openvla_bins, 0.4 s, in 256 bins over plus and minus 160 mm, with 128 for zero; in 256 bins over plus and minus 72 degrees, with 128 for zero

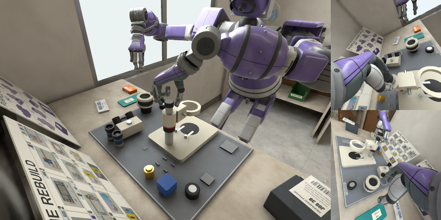R -114 -205 848, 0 83 56, -10 56 -83, 54, tips 15 13 125, 23 82 125, 6 81 125, -10 40 66. L 11 -27 593, 2 84 54, 94 17 -30, 36, tips 16 -21 125, 23 -72 125, 7 -72 125, -10 -42 58. Base. Camera 514, -1 -83 -55

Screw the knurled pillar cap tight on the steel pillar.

128 128 128 128 128 128 144 128 128 128 128 128 128 128 128 128 128 128 128 129 129 128 127 63 84 99 128 128 128 128 127 128 128 128 128 128 129 131 128 128 128
